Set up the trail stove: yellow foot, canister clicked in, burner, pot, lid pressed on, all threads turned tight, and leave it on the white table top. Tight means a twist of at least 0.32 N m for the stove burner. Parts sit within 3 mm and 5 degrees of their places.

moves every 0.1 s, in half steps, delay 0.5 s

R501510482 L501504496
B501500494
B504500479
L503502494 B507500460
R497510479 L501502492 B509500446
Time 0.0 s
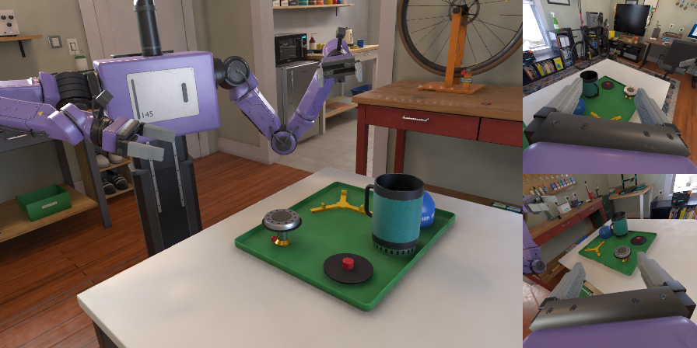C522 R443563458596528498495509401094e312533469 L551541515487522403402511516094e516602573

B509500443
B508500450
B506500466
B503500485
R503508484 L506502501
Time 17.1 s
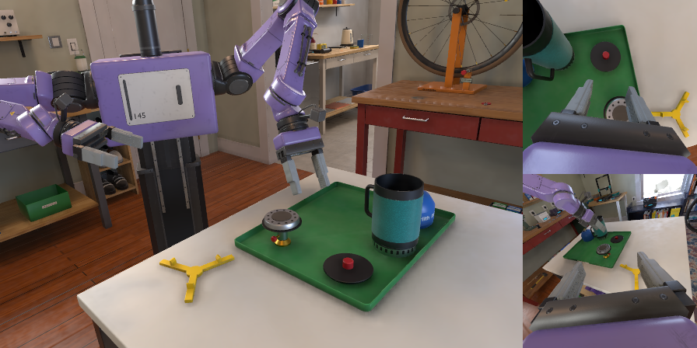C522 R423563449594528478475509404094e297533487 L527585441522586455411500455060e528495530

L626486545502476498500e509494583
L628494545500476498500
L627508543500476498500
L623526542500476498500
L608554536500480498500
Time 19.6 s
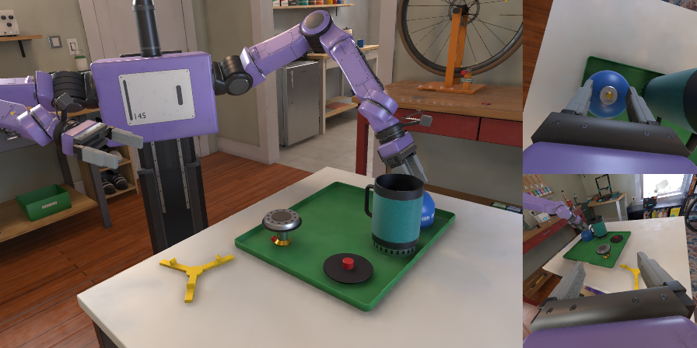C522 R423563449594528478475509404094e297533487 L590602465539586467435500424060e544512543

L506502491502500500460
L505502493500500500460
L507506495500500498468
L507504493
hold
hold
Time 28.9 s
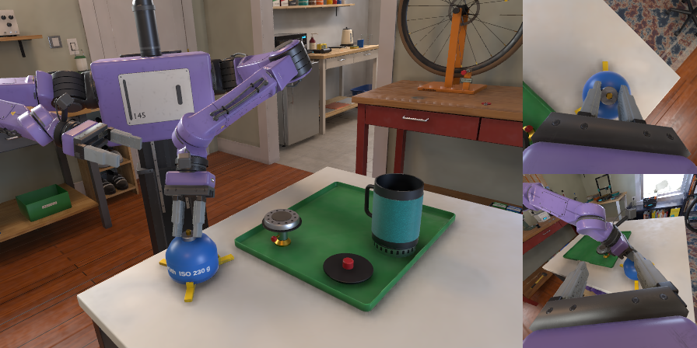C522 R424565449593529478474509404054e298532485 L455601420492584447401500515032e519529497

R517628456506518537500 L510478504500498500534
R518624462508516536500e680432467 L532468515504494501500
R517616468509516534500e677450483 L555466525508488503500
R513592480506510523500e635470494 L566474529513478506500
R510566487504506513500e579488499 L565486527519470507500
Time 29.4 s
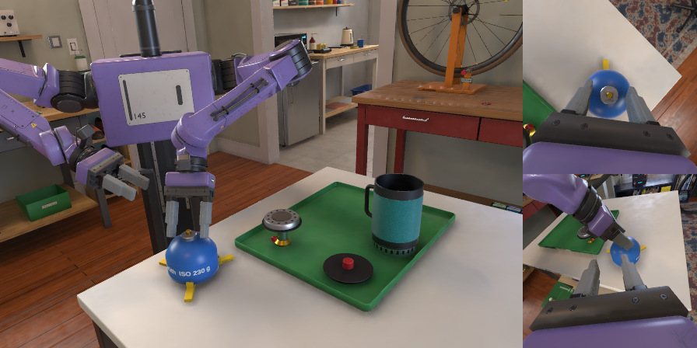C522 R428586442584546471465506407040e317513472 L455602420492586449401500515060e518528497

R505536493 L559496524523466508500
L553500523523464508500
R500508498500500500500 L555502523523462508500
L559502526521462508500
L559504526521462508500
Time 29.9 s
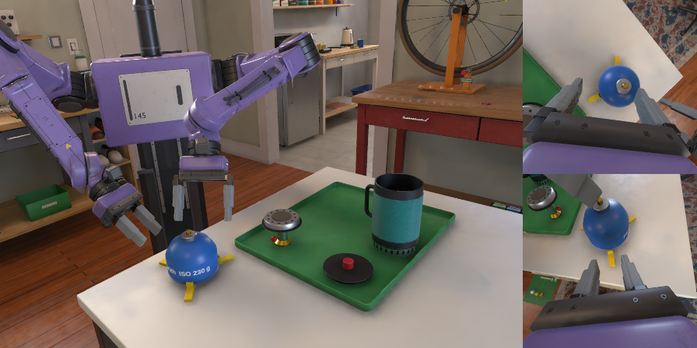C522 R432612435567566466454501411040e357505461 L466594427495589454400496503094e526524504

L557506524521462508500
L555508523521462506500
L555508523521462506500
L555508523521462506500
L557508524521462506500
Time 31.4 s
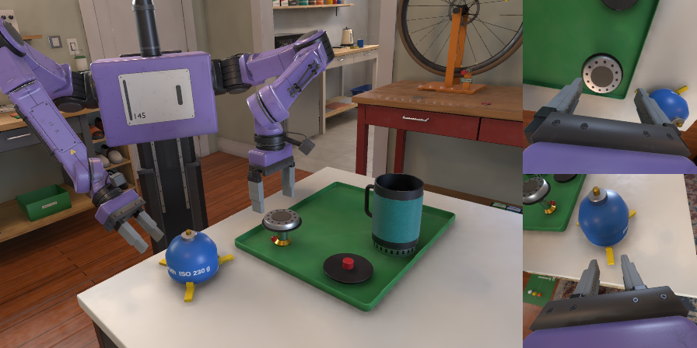C522 R431614435566567466453501411040e358506460 L503598446500600499436499423094e536524516

hold
hold
R503504494
R505506493 L503502494
hold
hold
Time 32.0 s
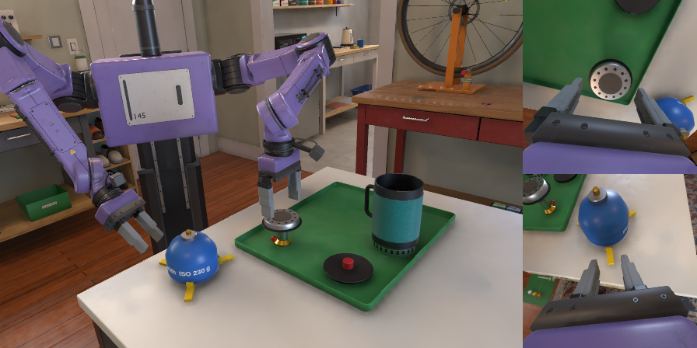C522 R431614435566567466453501411040e358506460 L505601447500600500438500422094e537526516

hold
R509514493500500500500 L501514494
R516524490 L501524494
R527536486 L501538494
R531542483500502500500 L501542494
R529538484 L501538496
R520528487 L503528496
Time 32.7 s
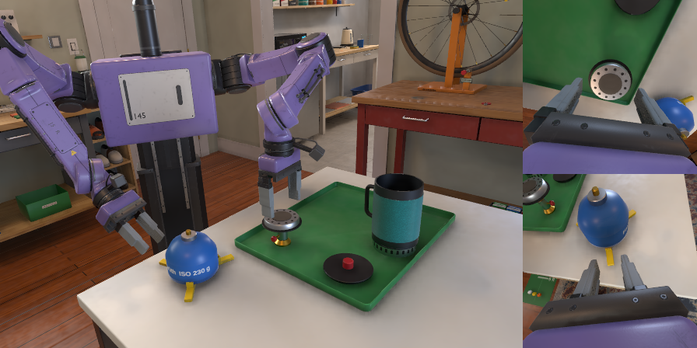C522 R432614435566567466453501411040e359506460 L505601447500600500438500422094e537525516

R511516492500500500500 L503518496498500500500
R507510495
hold
hold
hold
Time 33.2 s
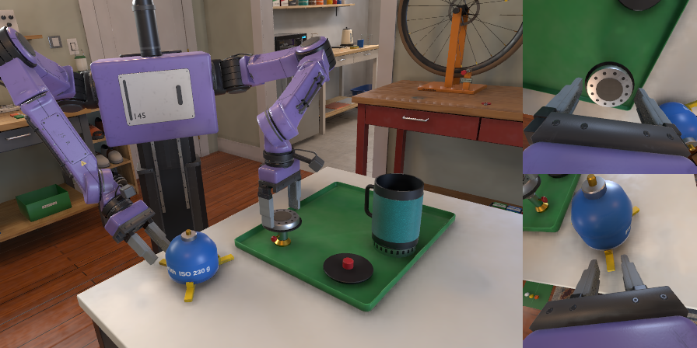C522 R437621432566567465453500412040e366513457 L505608447500600501438500422094e537529515

R501502494500500500473 L503504494502500498483
hold
hold
R503504496 L501504496500500500500
hold
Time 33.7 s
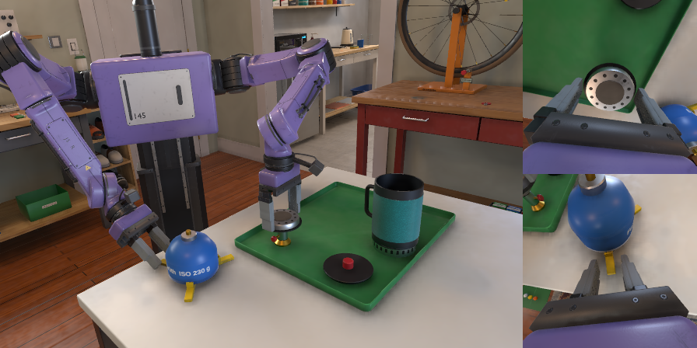C522 R438623432566567465453500412040e367514457 L505609447500600499438500422094e537529515

R503504496500500500497 L501504496500500500494
hold
hold
L501490494
L495474491
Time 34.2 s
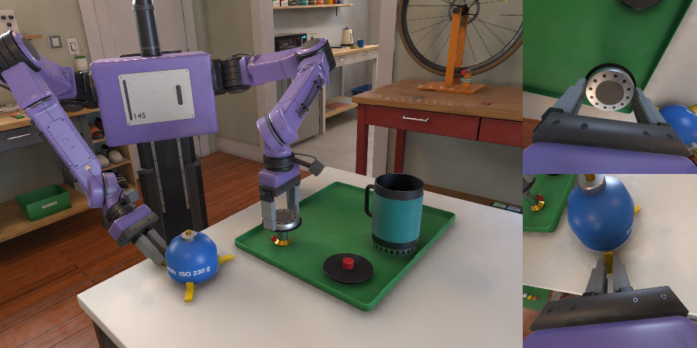C522 R438622432565567465453500412015e367513457 L505609447500600500438500422082e537529515

L479452482500492500500
L461442475500484500500
L452446470500474500500
L454458472502464500500
L458468473502458500500
L460472473500456500500
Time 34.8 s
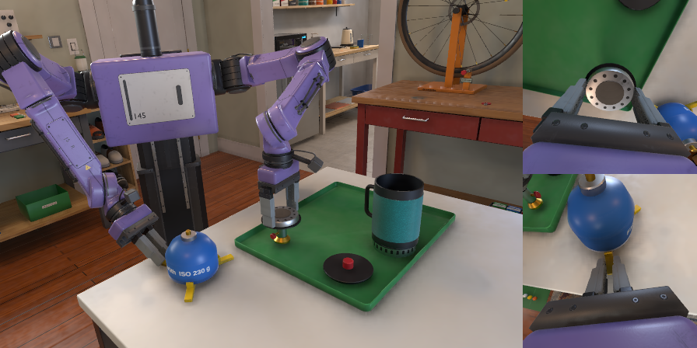C522 R438622432565567465452500412015e367513457 L504606447500600500438500422082e537528515

L460474475500458500500
L460476475500458500500
L458476473500458502500
L458476473500456500500
L458478473500456500500
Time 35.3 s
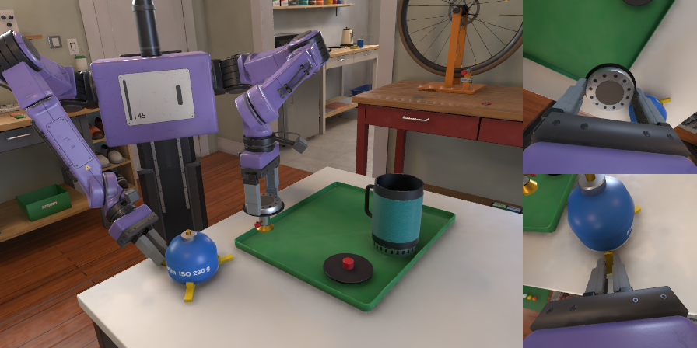C522 R438622432565567464452500412015e367513457 L493595441500600500462500407082e530523509

L458476473500456500500
L456478472500456500500
L456478472500456500500
L456480472500458500500
L456480472500458500500
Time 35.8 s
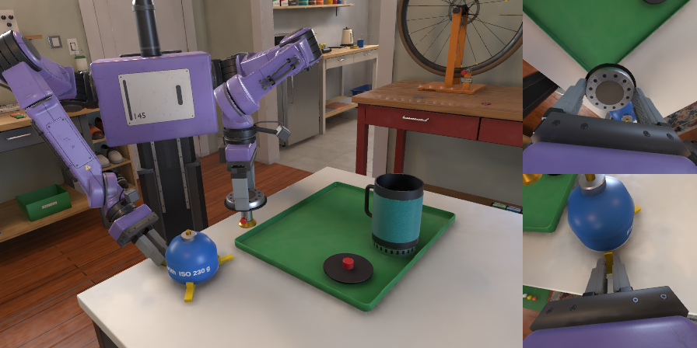C522 R438622432565567464452500412015e367513457 L484589436500600500496500400082e524521503

L456480472500458500500
L454480472500456500500
L454482470500456502500
L454484470500456502500
L453488468500458500500
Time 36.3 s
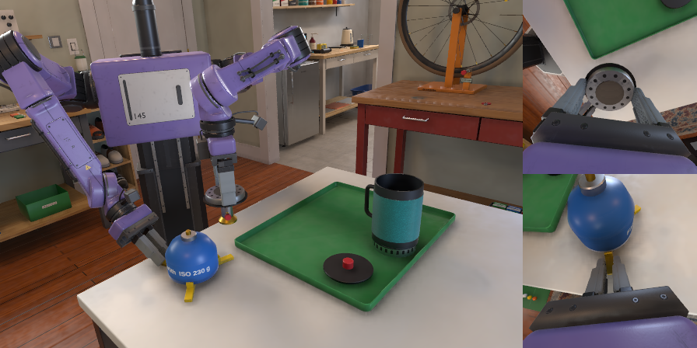C522 R438622432565567464452500412015e367513457 L473583431501600500530500405082e516520498

L451490468500462500500
L454500470500472500500
L462508473500484500500
L477512482
hold
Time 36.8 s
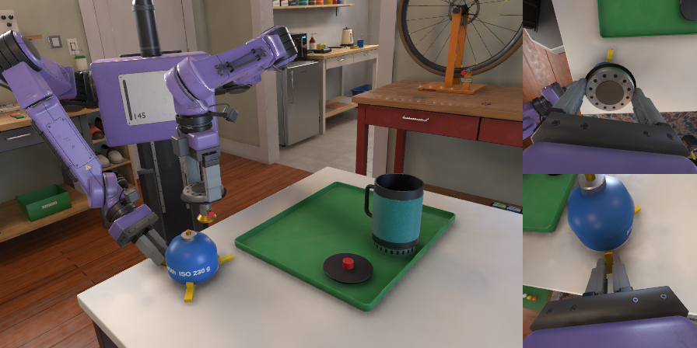C522 R438622432565567464452500412015e367513457 L463579426500600500561500421082e507520493

hold
hold
L499508494
L499516496502498500500
L499524496
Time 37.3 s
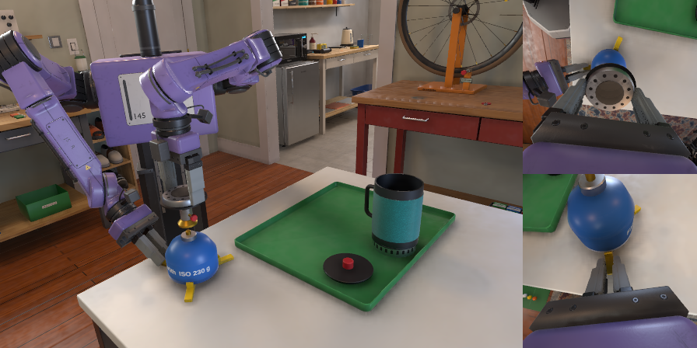C522 R438622432565567465453500412015e367513457 L456579422500600500571500429082e499521489

L499526496
L499524494
L499520494
L499514492
L499510494
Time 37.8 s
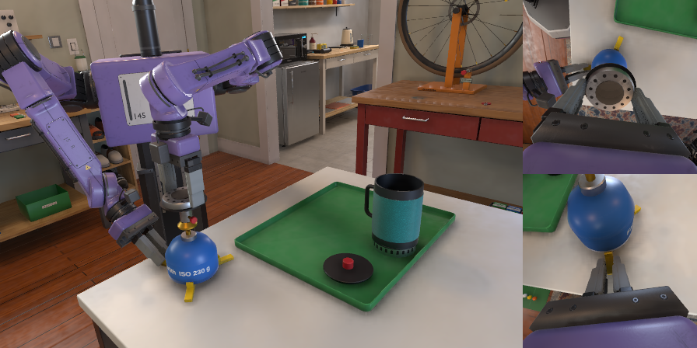C522 R438622432565567465453500412015e367513457 L455582423500600500571500430082e499522489

L499506492
L499508492
hold
hold
L499508492500528500500
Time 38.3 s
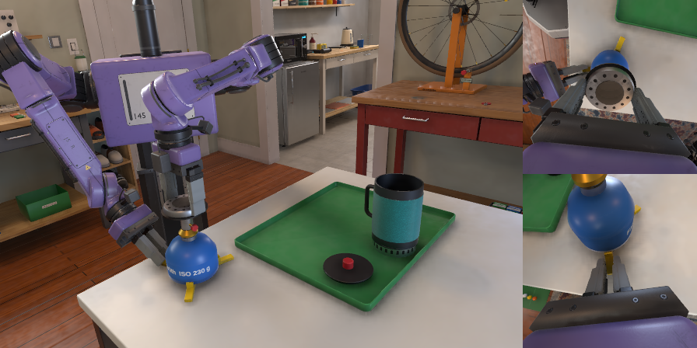C522 R438622432565567465453500412015e367513457 L455585423500600500571500430082e500524489

L499508492500558500500
L501508492500592500500
L499508494500610500500
L499508494502620500500
L499508494502622500500
L499508494502624500500
L499508494502624500500
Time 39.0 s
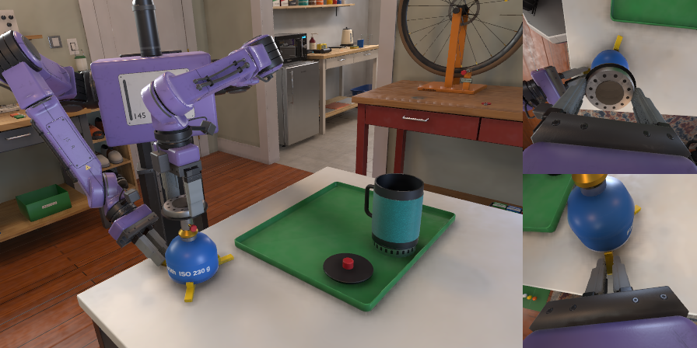C522 R438622432565567464452500412015e367513457 L455585423500600500555500416082e500524489

L499508494502624500500
L499508494502624500500
L501508494502624500500
L501508496502624500500
L501508496502624500500
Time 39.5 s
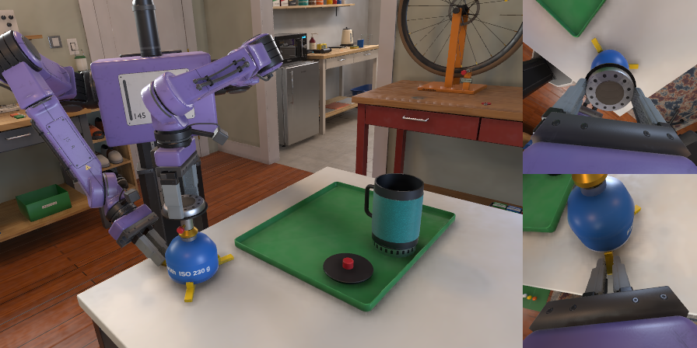C522 R438622432565567464452500412015e367513457 L455585423500600500475500403082e499523489

L501508496502624500500
L501508494502624500500
L501508494502624500500
L501508494502624500500
L501508494502624500500
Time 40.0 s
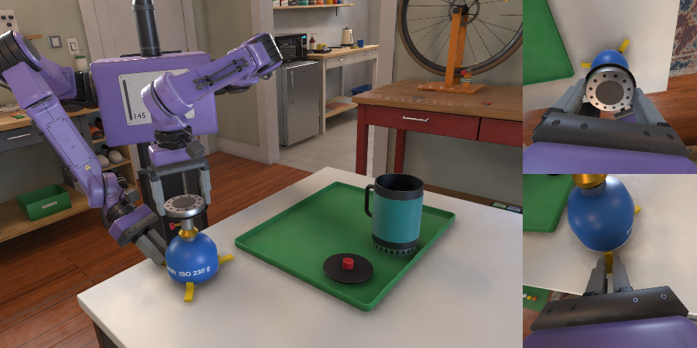C522 R438622432565567464452500412015e367513457 L455585423500600500406500466082e499523489

L503508494502624500500
L503508494502624500500
L503508494502624500500
L503508494502624500500
L503508494502624500500
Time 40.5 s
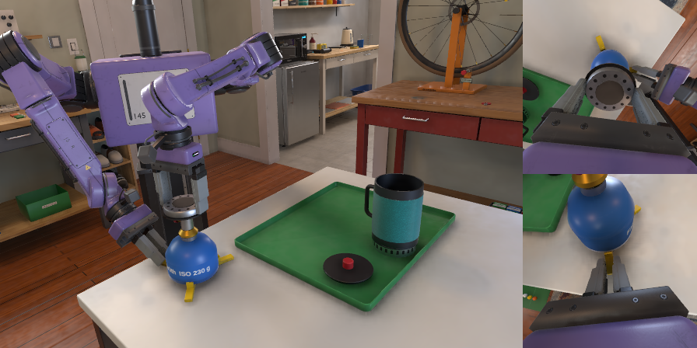C522 R438622432565567465453500412015e367513457 L455585423500600500424500565082e499523489

L503508492502624498500
L503508492502624498500
L503508492502620498500
L503508492502608498500
L503508492502590498500
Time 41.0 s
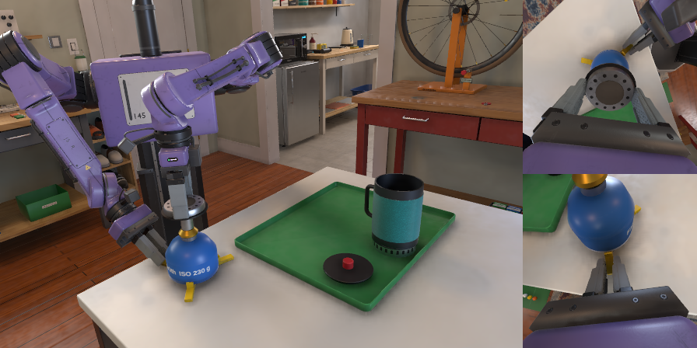C522 R438622432565567465453500412015e367514457 L455585423500600500511501599082e499522489

L503508492502558498500
hold
hold
hold
L501502492500500500500
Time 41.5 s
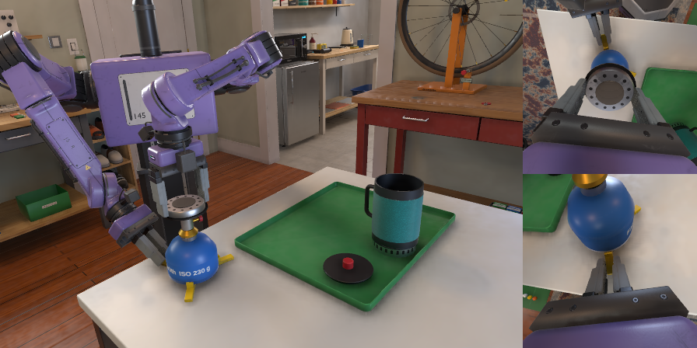C522 R438622432565567465453500412015e367514457 L455585423500600500585500552082e499522489

hold
hold
hold
L501506492500472498512
L501508492500440498500
L501508492500406498500
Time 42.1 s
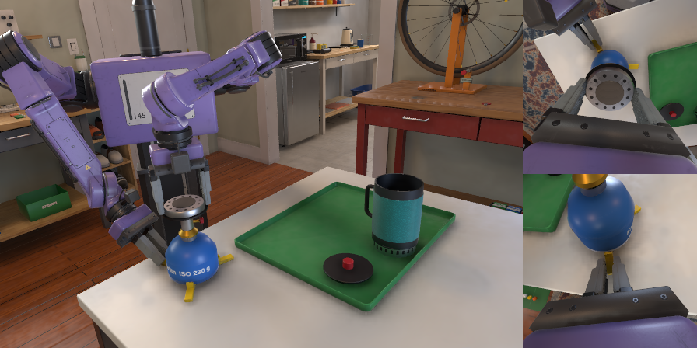C522 R438622432565567465453500412015e367514457 L455585423500600500593500536082e499522489

L499506492500388500500
L499504492500378500500
L501504492500374500500
L501504492500372500500
L501504492500372500500
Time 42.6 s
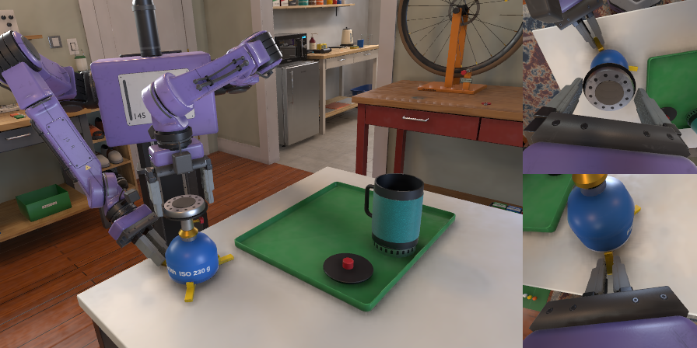C522 R438622432565567465453500412015e367513457 L455586423500600500582500557094e499522489

L499504492500372500500
L499504492502372500500
L499504494502372500500
L499502494500374498500
L499502494500374498500
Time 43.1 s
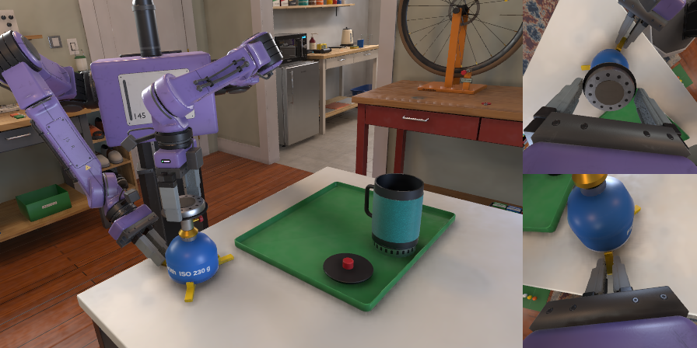C522 R438622432565567465453500412015e367513457 L455586423500600500511500599094e499523489

L499502492500374498500
L499504492500372500500
L501504492500372500500
L501504492500372500500
L501502492500372500500
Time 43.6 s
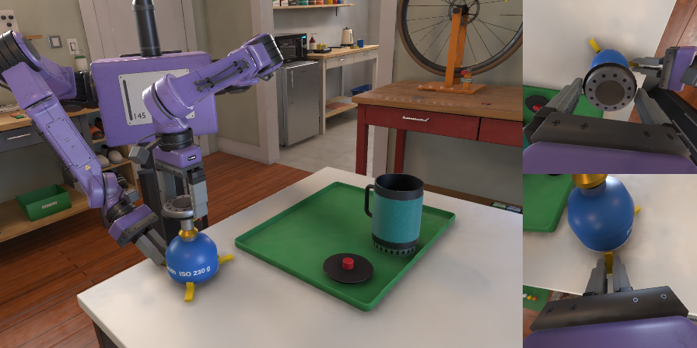C522 R438622432565567465453500412015e367513457 L455586423500600500422500562094e499523489

L501502492500372500500
L501502494500374498500
L499504494502374498500
L499504494502372498500
L501504492500372500500
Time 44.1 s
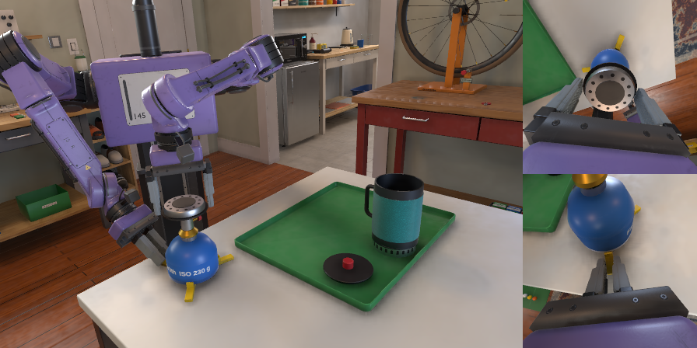C522 R438622432565567465453500412015e367513457 L455586423500600500409500458094e500524489

L501504492500372500500
L501504492500374500500
L499504494502376500500
L499502494500388500500
L499502492500408500500
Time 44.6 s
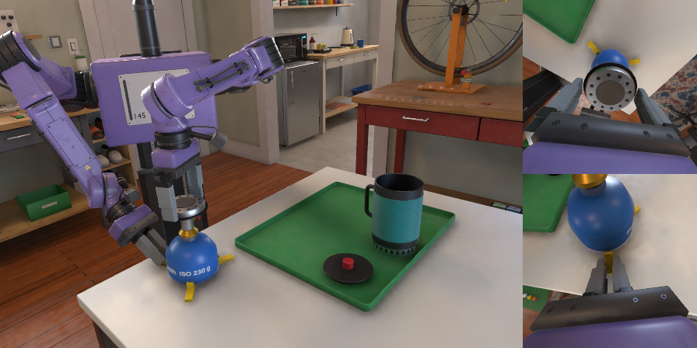C522 R438622432565567465453500412015e367514457 L455586423500600500476500403094e500525489

L499502492500442500500
L499504492502478500485
L499504492502522500500
L499504494502560500500
L499504494500594500500
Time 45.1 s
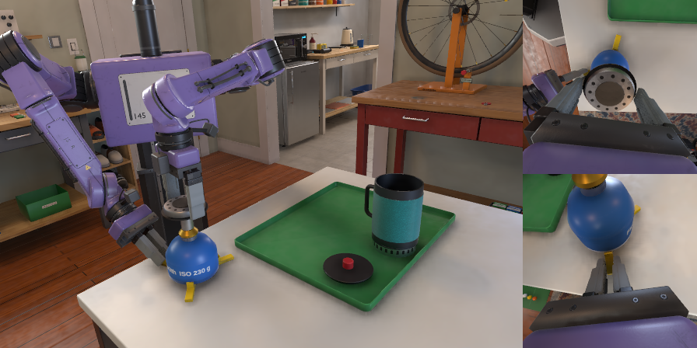C522 R438622432565567465453500412015e367513457 L455586423500600500573500431094e501526489

L499504494502614500496
L499504492502624500500
L499504494502626500500
L499504494502628500500
L499504494502628500500
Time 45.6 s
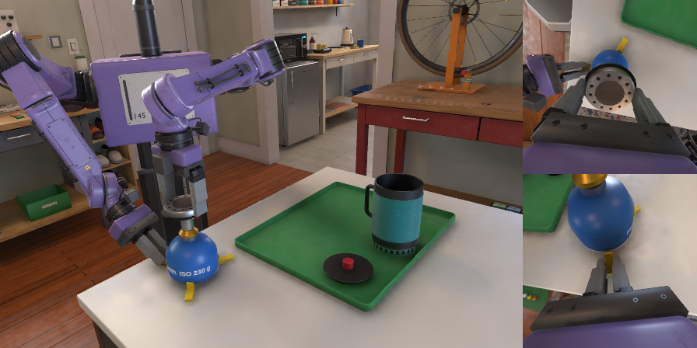C522 R438622432565567465453500412015e367513457 L455586423500600500569500428082e501526489

L499504494502628500500
L499504494502628500500
L499504494502628500500
L501504494502628500500
L501504494502628500500
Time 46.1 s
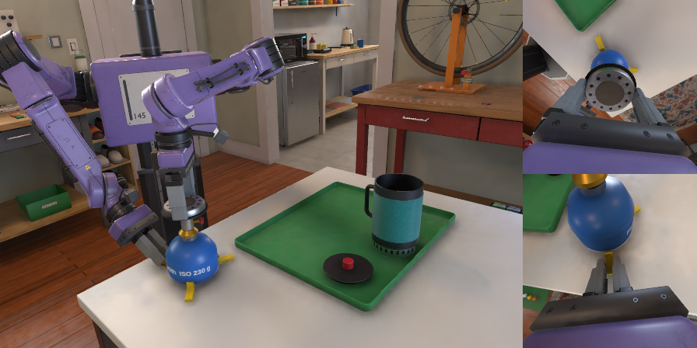C522 R438622432565567465453500412015e367513457 L455586423500600500479500402082e500525489

L501504494502628500500
L501504494502628500500
L501504494502628500500
L501504494502628500500
L501504494502628500500
